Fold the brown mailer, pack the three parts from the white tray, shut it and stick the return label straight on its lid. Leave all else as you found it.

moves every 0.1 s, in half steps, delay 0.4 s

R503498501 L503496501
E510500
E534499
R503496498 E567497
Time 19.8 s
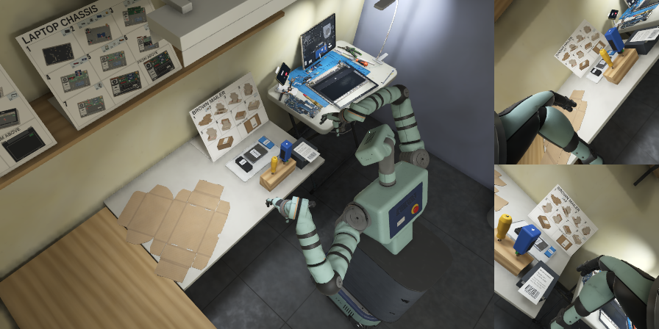C553 R598822543500600500435500576080t513490603i518589604m503590605e673793569 L537828438500600500565500424081t513510603i518411604m503410605e580829370

R504496498 L504496498 E597496
E614495
E614495
E595496
E562497
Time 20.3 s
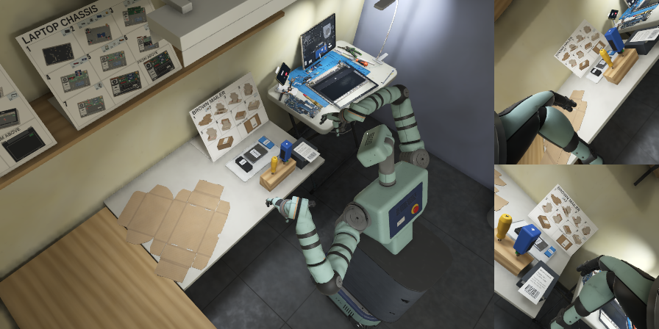C553 R598822543500600500435500576080t513490603i518589604m503590605e673793569 L537828438500600500565500424081t513510603i518411604m503410605e580829370

hold
hold
hold
hold
hold
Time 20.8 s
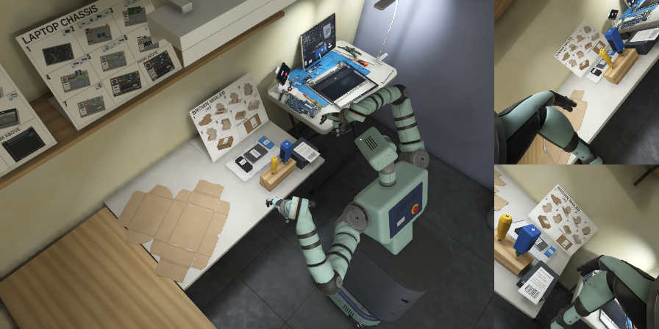C553 R598822543500600500435500576080t513490603i518589604m503590605e673793569 L537828438500600500565500424081t513510603i518411604m503410605e580829370

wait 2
R504492499 L504492499e502492498
R505480497e510476490 L505482497e509476494
R507468495502500502500e515458485 L507470495502500502500e512460490
R509458496e516450483 L507460495e511448488
R507452497e516446481 L507452497e506440491
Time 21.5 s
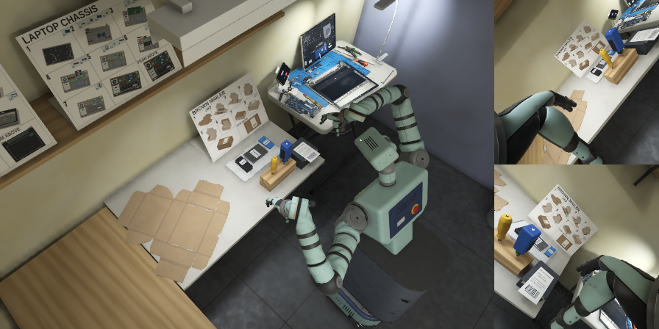C553 R598821543500600500435500576080t513490603i518589604m503590605e673793569 L537827438500600500565500424081t513510603i518411604m503410605e580829369

R504448499e513446478 L504446499e501438494
R502450500e510448482 L502448500e497444495
R502454502e509450484 L502452502e495450495
R502458500e509454485 L502458500e495456493
R504460499e507456487 L504460499e495460493
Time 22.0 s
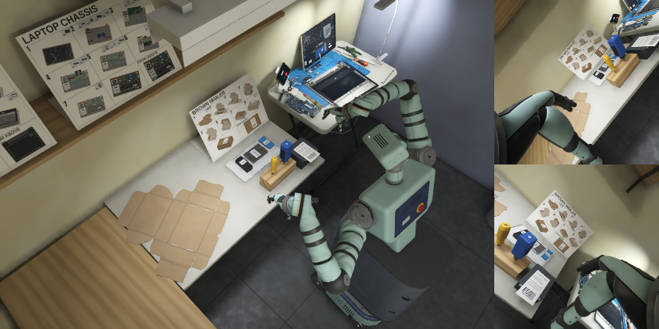C553 R600809542500600501435499576080t513490603i518589604m503590605e678778563 L538816437499600501565501424081t513510603i518411604m503410605e583814366

R504460499e507456487 L504460501e495460493
R502460500e507456487 L504458501e493458495
R502458502e507456487 L502456500e493458496
R502460500e505458487 L502458500e495458497
R504462501e504460489 L504460501e495460497
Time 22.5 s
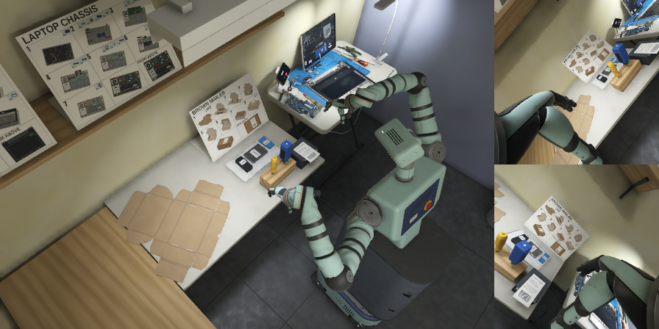C553 R599798542500600501435499576080t513490603i518589604m503590605e681764558 L538805437500600501565501424081t513510603i518411604m503410605e582801365

R504460501e504458489 L504458501e495460497
R504458501e505456487 L502456502e495456497
R502462500e504458489 L502460500e497456495
R502458500e503456486 L502458500e496458497
R502458502e503458486 L502458500e496458499
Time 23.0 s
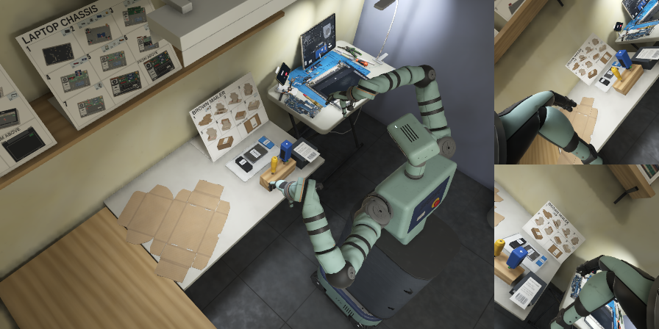C553 R599787542500600501435499576080t513490603i518589604m503590605e683752555 L538794437500600501565501424081t513510603i518411604m503410605e581790364

R502460502e502460488 L502458500e494462499
R502460502e502458488 L504458503e494462501
R504460501e502458488 L504458503e494460501
R504462501500500500500e502458488 L502460500e494462501
R502466502e500460490 L502464500500500500500e496462499
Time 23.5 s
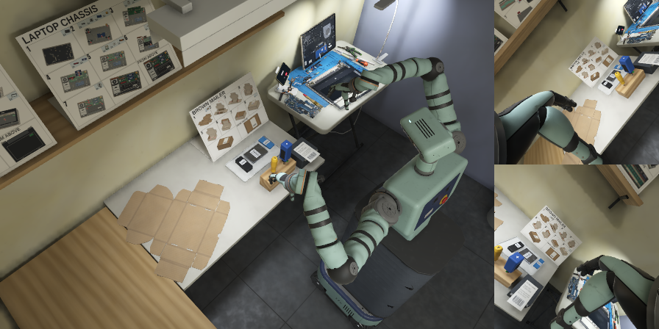C553 R599776543500600501435499576080t513490603i518589604m503590605e685740551 L537783437500600501565501424081t513510603i518411604m503410605e580778363

R502474502e500466492 L502472502e496466497
R502484500e499478494 L502482502e496482501
R502494502498500500500e498492498 L502492500498500500500e493498503
hold
hold
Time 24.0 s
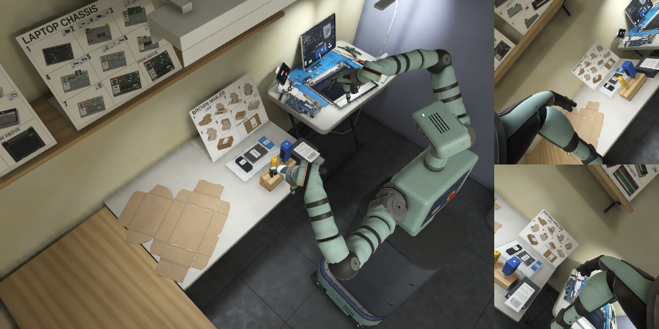C553 R599767543500600501435500576080t513490603i518589604m503590605e686729548 L537774438500600501565501424081t513510603i518411604m503410605e579767363

hold
L506494499
hold
B501504500
B502510501
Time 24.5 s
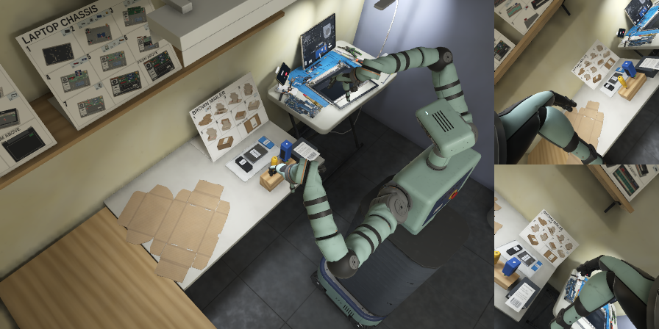C553 R598767543500600500435501576080t513490603i518589604m503590605e686728548 L537773438500600500565500424081t513510603i518411604m503410605e578767363

B503517501
B505524501
B506531501
B507537502
R499496494 B509542502
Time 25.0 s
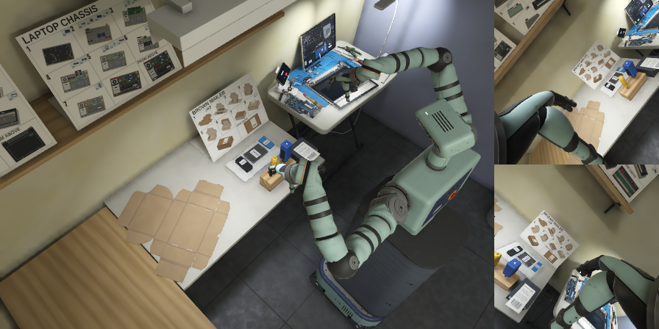C553 R596767542500600499435500576080t513490603i518589604m503590605e682728546 L534773436500600499565500424081t513510603i518411604m503410605e574767361

B510547502
B510552503
B511556503
B512560503
B513563503
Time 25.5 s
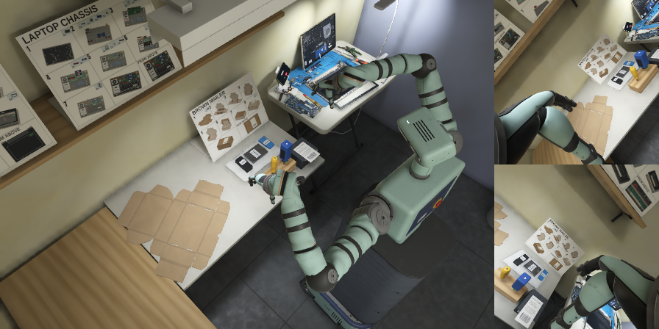C553 R575767530500600500435500576080t513490603i518589604m503590605e662727535 L515773424500600500565500424081t513510603i518411604m503410605e556767350

B514566503
B514568504
B513568504
B514568503
B514568503
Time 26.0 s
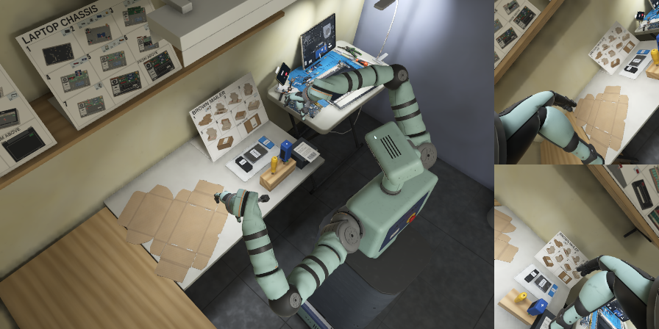C553 R544767512500600500434500575080t513490603i518589604m503590605e631727518 L485773405500600500566500425081t513510603i518411604m503410605e527767332

B513568503
B513566503
B513563504
B512560503
B511557503
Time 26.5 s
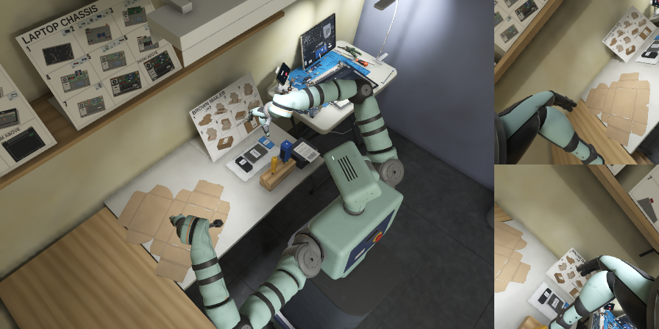C553 R509767491500600500433500574080t513490603i518589604m503590605e596727499 L451773384500600500567500426081t513510603i518411604m503410605e495767311

B511552503
B510547502
B509543502
B507537502
B506530502
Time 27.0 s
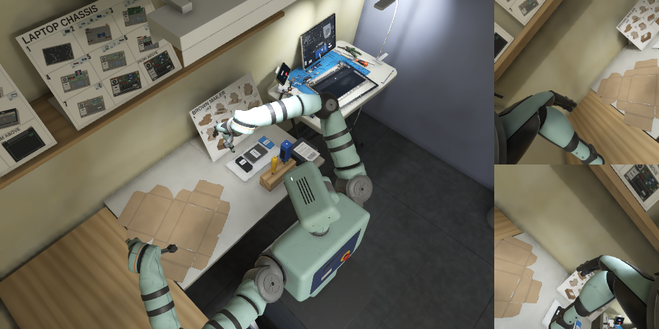C553 R479767473500600500432500573080t513490603i518589604m503590605e567727482 L423773365500600500568500427081t513510603i518411604m503410605e467767293

B505524501
B504518501
B502511500
hold
hold
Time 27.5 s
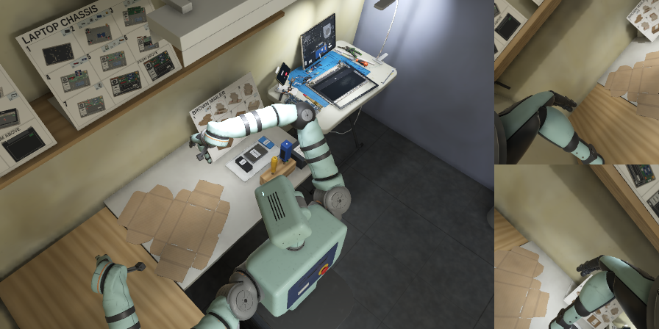C553 R462767462501600500431500573080t513490603i518589604m503590605e550727472 L406773354500600500568500427081t513510603i518411604m503410605e451767282

hold
E493503
E472510
E440521
E407533
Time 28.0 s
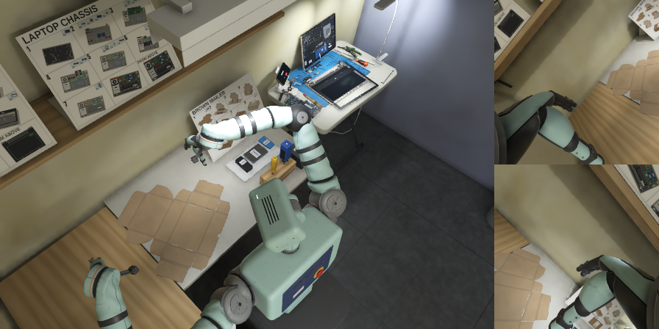C553 R460767461500600500431500573080t513490603i518589604m503590605e547727470 L405773353500600500568500427081t513510603i518411604m503410605e449767280

E380543
E364549
E360550
E369546
E391538
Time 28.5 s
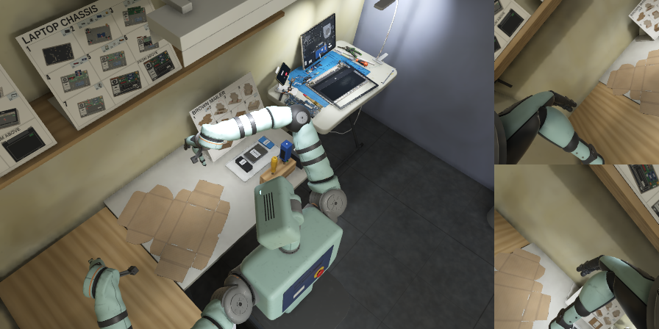C553 R460767461500600500431500573080t513490603i518589604m503590605e547727470 L404773352500600500568500427081t513510603i518411604m503410605e449767280

E423527
hold
hold
hold
hold
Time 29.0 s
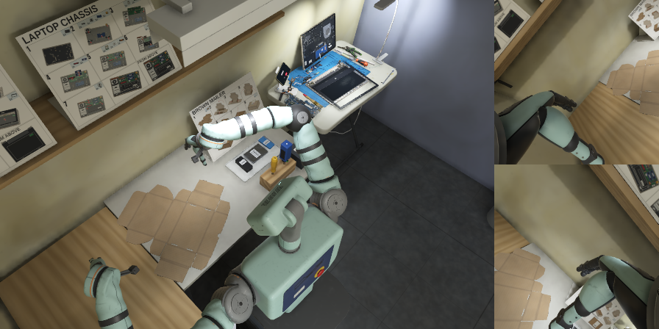C553 R460767461500600500431500573080t513490603i518589604m503590605e547727470 L404773353500600500568500427081t513510603i518411604m503410605e449767280

hold
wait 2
R503502500 L503500500e496508502
R501516501e497512500 L501514501e486532509
R503530503e497524500 L501530501e479556514
R503538503499500499500e496534502 L501536501e479566514
